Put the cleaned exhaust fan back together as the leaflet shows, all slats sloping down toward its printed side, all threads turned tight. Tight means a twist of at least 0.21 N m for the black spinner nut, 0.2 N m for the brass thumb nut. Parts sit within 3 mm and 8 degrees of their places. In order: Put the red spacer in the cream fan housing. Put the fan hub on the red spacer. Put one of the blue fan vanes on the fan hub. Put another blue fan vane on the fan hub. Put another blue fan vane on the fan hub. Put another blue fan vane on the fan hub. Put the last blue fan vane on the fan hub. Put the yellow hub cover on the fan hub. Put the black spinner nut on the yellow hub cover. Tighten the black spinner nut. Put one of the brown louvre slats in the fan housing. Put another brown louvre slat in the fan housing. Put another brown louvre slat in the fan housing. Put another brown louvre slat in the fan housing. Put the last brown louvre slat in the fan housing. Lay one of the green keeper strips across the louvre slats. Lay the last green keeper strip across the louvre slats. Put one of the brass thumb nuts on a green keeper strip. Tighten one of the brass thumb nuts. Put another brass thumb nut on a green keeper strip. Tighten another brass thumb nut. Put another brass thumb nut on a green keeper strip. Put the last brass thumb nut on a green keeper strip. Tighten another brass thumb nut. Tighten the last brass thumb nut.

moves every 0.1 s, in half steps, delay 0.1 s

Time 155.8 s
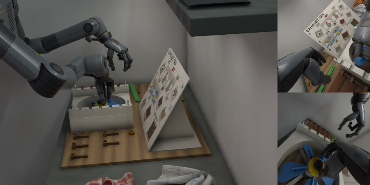C521 R457661659501600502519497598046t511515623i526577625m506577624r487540567e427600549 L472641700503600500406502533043t517483624i526423625m506423624r487460567e362615708

Rt506500500
Rt504502500
Rt503503500
Rt502504500
Rt501505500
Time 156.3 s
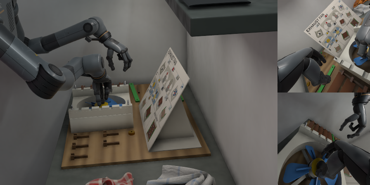C521 R455661659501600502519497598048t518512624i526577625m506577624r487540567e426601548 L472641700503600500406503533043t517483624i526423625m506423624r487460567e362615708

Rt500506499
hold
Rt500506499
Rt499506500
R493498507t499507500
R482498516t499507500e501502510
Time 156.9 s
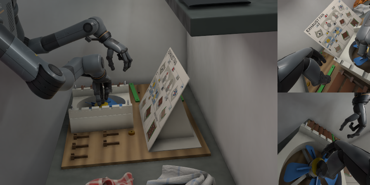C521 R455661658501600502519498598047t518514624i526577625m506577624r487540567e426601548 L472641700503600500406503533043t517483624i526423625m506423624r487460567e362615708

R477500529t500508499
R485498538t501510499
R502498538t501512499
R521498535t499511499
R533500519
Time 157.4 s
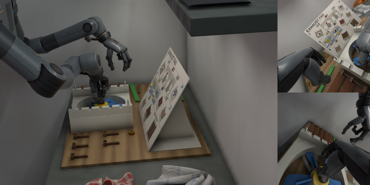C521 R452661666501600503519497598040t519520623i526577625m506577624r487540567e426602554 L472641700503600500406503533043t517483624i526423625m506423624r487460567e362615708

R537502502t498500500
R532500487t499495501
R522500474t499493501
R510500466t500492501
R495502464t500490501
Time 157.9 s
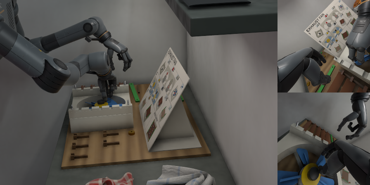C521 R460661665501600503519497598037t516524623i526577625m506577624r487540567e429599556 L472641700503600500405503533043t517483624i526423625m506423624r487460567e362615708

R479504468t502489501
R464504476t503489501
R464500487t505493500
R480498499
R494500503t501502500
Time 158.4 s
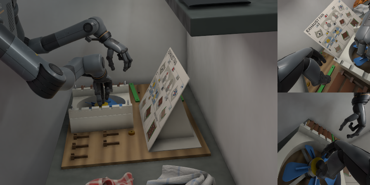C521 R455661658501600503519497598049t517511624i526577625m506577624r487540567e427600548 L472641700503600500406503533043t517483624i526423625m506423624r487460567e362615708

Rt499505500
Rt499506500
Rt499506500
Rt499507500
hold
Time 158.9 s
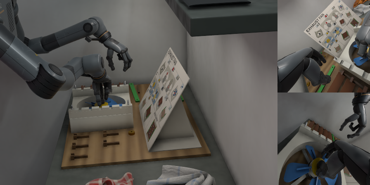C521 R455661658501600502519497598047t517513624i526577625m506577624r487540567e426601548 L472641700503600500406503533043t517483624i526423625m506423624r487460567e362615708

Rt500507499
Rt500507499
Rt500508499
R494498508
R484498518t500508499
R479498530
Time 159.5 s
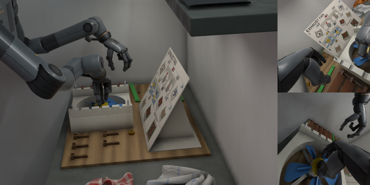C521 R454661658501600502519498598046t516514624i526577625m506577624r487540567e426601548 L472641700503600500406503533043t517483624i526423625m506423624r487460567e362615708

R485498540t502510499
R502498541t501512499
R521498535t499513499
R534500520t497508499
R535500503t498501500
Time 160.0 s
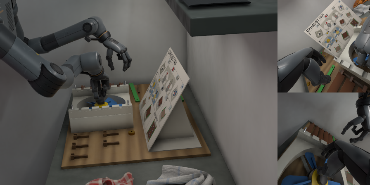C521 R453661667501600502519497598038t518522623i526577625m506577624r487540567e427602556 L472641700503600500405503533043t517483624i526423625m506423624r487460567e362615708

R532498487t499494501
R522500474t500492501
R509500468
R493502466t501493501
R479504468t502491501
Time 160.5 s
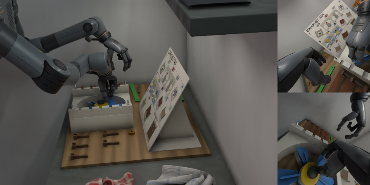C521 R460661664501600503519497598038t515523623i526577625m506577624r487540567e429599554 L472641700503600500405503533043t517483624i526423625m506423624r487460567e362615708

R466502477t503490501
R464502490
R477500499t505497500
Rt504500500
Rt502502500
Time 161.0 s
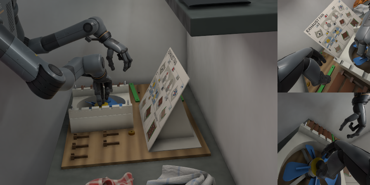C521 R455661658501600503519497598049t517512624i526577625m506577624r487540567e426601548 L472641700503600500406503533043t517483624i526423625m506423624r487460567e362615708

R500500500t501503500
Rt500505500
Rt500506500
hold
Rt500506499
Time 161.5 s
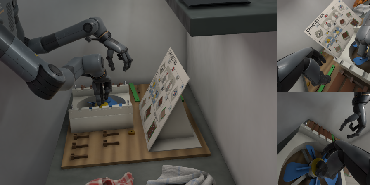C521 R455661658501600502519497598048t518513624i526577625m506577624r487540567e426601548 L472641700503600500406503533043t517483624i526423625m506423624r487460567e362615708

Rt500506499
Rt499507499
R493498507t499507499
R481498518t499508500
R477498529
R485498538t501510500
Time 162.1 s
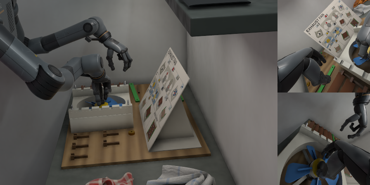C521 R453661659501600502519498598048t516513623i526577625m506577624r487540567e425602549 L472641700503600500406503533043t517483624i526423625m506423624r487460567e362615708

R502500541t501512499
R521498535t499512499
R534500520499500499500e517486525
R537500505t499500500e516484512
R532500487t500494500e511488498
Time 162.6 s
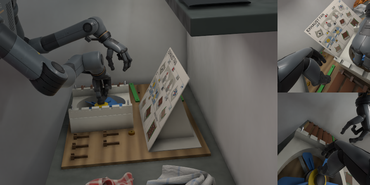C521 R455661668501600502519498598037t517524623i526577625m506577624r487540567e427601557 L472641701503600500405503533043t517483624i526423625m506423624r487460567e362615708

R522498474e505492482
R509498468t500493501e501496472
R495502464t500492501e495500464
R480506467t500489501e489506467
R464506476t502488501e484510471
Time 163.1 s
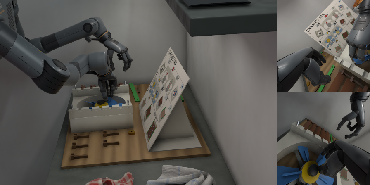C521 R460661662502600502519498598036t515524623i526577625m506577624r487540567e429599553 L472641701503600500405503533043t517483624i526423625m506423624r487460567e362615708

R455502492t504490501
R457498512t506496501
R470498527t504500500
R487500536t503503500
R504502534t501505500
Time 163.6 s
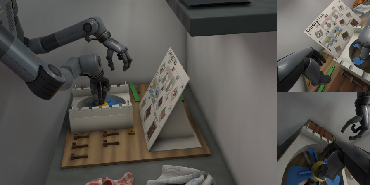C521 R452661661502600502519498598051t518509624i526577625m506577624r487540567e426602551 L472641700503600500406503533043t517483624i526423625m506423624r487460567e362615708

R520500528t500506500
R530500516t498506500
R538500503t495505500
R536502486t494502500
R528502472
